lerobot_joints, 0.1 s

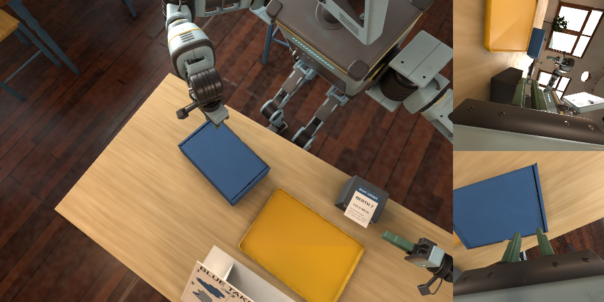R joints 133 24 -91 93 101 -93 71, 520 -84 164, 0 0 -100, -4 -100 0, 32. L joints 113 89 -109 66 -5 96 153, 389 534 102, 21 -95 -21, 4 -21 98, 12. Torso joints 352. Base. Camera 734 229 946, -21 -25 -94, -72 69 -2
{"right_j1.pos": 132.7, "right_j2.pos": 24.0, "right_j3.pos": -90.7, "right_j4.pos": 92.7, "right_j5.pos": 101.2, "right_j6.pos": -93.5, "right_j7.pos": 71.0, "right_grip.pos": 29, "left_j1.pos": 113.2, "left_j2.pos": 89.5, "left_j3.pos": -109.5, "left_j4.pos": 66.4, "left_j5.pos": -4.9, "left_j6.pos": 96.4, "left_j7.pos": 152.7, "left_grip.pos": 11, "t1.pos": 351.7, "forward.pos": 0.0, "left.pos": 0.0, "turn_left.pos": 0.0}

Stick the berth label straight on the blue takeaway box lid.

{"right_j1.pos": 132.7, "right_j2.pos": 24.1, "right_j3.pos": -90.7, "right_j4.pos": 92.7, "right_j5.pos": 101.2, "right_j6.pos": -93.5, "right_j7.pos": 71.0, "right_grip.pos": 29, "left_j1.pos": 108.0, "left_j2.pos": 86.6, "left_j3.pos": -112.8, "left_j4.pos": 66.6, "left_j5.pos": 4.1, "left_j6.pos": 96.6, "left_j7.pos": 145.7, "left_grip.pos": 27, "t1.pos": 351.7, "forward.pos": 0.0, "left.pos": 0.0, "turn_left.pos": 0.0}
